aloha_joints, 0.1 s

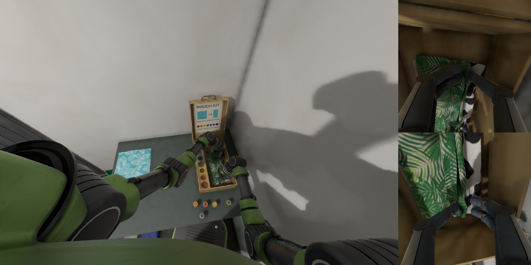R joints -15 -1 84 32 -87 82, 424 -88 37, 5 -12 -99, 35 -93 13, 21, tips 0 -19 145, 12 18 147, -12 19 146. L joints -17 27 43 51 -49 99, 605 -21 37, 5 -13 -99, 35 -93 14, 10, tips 0 14 143, 12 -13 145, -12 -14 145. Torso joints 780. Base. Camera 105 15 976, 56 12 -82, 22 -98 0
[-0.293, 0.465, 0.751, 0.896, -0.857, 1.732, 0.08, 0.000, 0.014, 0.143, 0.012, -0.013, 0.145, -0.012, -0.014, 0.145, -0.261, -0.014, 1.466, 0.562, -1.519, 1.426, 0.16, 0.000, -0.019, 0.145, 0.012, 0.018, 0.147, -0.012, 0.019, 0.146, 0.780, 0.000, 0.000, 0.000]

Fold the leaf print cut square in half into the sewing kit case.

[-0.288, 0.455, 0.763, 0.930, -0.855, 1.704, 0.10, 0.000, 0.016, 0.145, 0.012, -0.014, 0.146, -0.012, -0.014, 0.146, -0.270, -0.017, 1.477, 0.536, -1.514, 1.438, 0.16, 0.000, -0.020, 0.145, 0.012, 0.018, 0.147, -0.012, 0.018, 0.146, 0.780, 0.000, 0.000, 0.000]
